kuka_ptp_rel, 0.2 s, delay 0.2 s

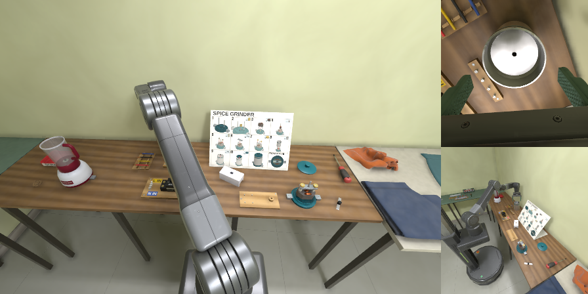R joints -31 68 28 0 85 143, 724 319 167, -1 0 -100, 92 -39 -1, 110. Torso joints 487. Base. Camera -82 5 738, 76 3 -65, 4 -100 0

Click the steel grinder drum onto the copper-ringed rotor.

PTP_REL {A1 0.01, A2 0.12, A3 -0.16, A4 0.00, A5 0.05, A6 -0.01}
